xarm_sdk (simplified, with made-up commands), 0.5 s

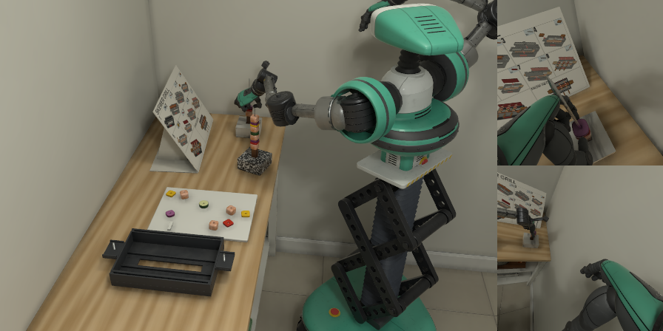R 331 -239 476, 0 0 -100, 100 0 0, 96, tips 15 -12 123, 21 106 124, 4 106 125, -13 107 122, -28 104 102. L 697 58 117, 15 -35 -92, -76 -63 12, 20, tips 17 -23 106, 18 -70 106, 6 -45 63, -10 -43 56, -22 -42 51. Base. Camera -817 1378 1182, 63 -54 -56, -66 -75 -1
right.set_servo_cartesian([331.0, -239.3, 475.7, -180.0, -0.3, 90.1])
right.set_gripper_position(850)
right.move_thumb(15.0, -12.0, 123.1)
right.move_index(21.1, 105.6, 124.2)
right.move_middle(3.9, 106.3, 125.3)
right.move_ring(-12.5, 106.7, 121.6)
right.move_little(-28.2, 104.4, 102.2)
left.set_servo_cartesian([696.6, 58.4, 117.0, 172.8, -21.6, -47.6])
left.set_gripper_position(174)
left.move_thumb(16.8, -22.8, 106.3)
left.move_index(18.4, -70.1, 106.3)
left.move_middle(6.0, -44.7, 63.0)
left.move_ring(-10.0, -42.8, 55.6)
left.move_little(-21.8, -41.5, 51.0)
base.move(0.0, 0.0, 0.0)

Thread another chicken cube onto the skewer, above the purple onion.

right.set_servo_cartesian([330.6, -238.7, 475.9, -180.0, -0.2, 90.1])
left.set_servo_cartesian([658.9, 117.8, 167.0, 174.8, -22.1, -42.4])
left.set_gripper_position(230)
left.move_thumb(16.6, -18.5, 106.3)
left.move_index(17.3, -75.2, 107.5)
left.move_middle(6.0, -44.0, 72.8)
left.move_ring(-9.9, -40.7, 63.7)
left.move_little(-21.1, -39.0, 57.9)
